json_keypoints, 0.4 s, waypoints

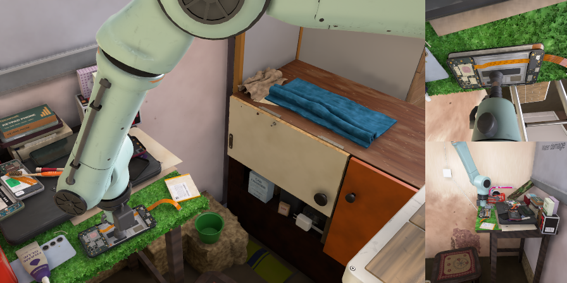R 762 279 3, 0 0 -100, 0 -100 0, 0. Camera 286 479 616, 58 -53 -62, -67 -74 1
{"arm": {"points": [762.8, 279.0, 123.4, 762.4, 288.8, 3.4, 762.4, 268.8, 3.4]}}

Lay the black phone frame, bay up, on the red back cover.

{"arm": {"points": [779.6, 269.1, 178.5, 778.5, 279.0, 58.5, 779.8, 259.0, 58.5]}}
